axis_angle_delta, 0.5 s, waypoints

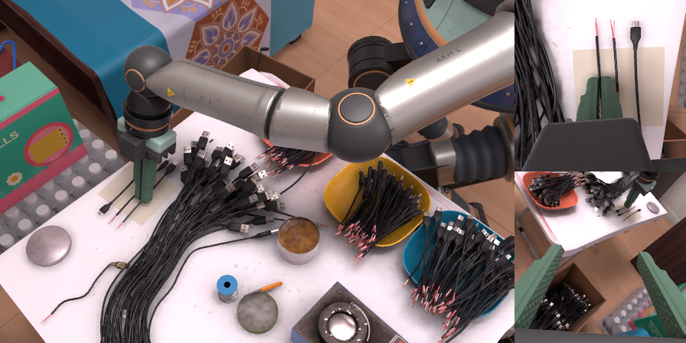R 460 -146 225, 10 87 -49, 93 9 35, 80. L 612 295 18, 18 25 -95, 83 -56 1, 2. Camera 422 748 756, 1 -56 -83, -100 0 -1

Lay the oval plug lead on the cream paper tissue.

right position: 0.0 0.0 0.0
left position: 0.0 0.0 0.0; rotation: -0.16 0.22 -0.96 0.3; gripper: 1.7
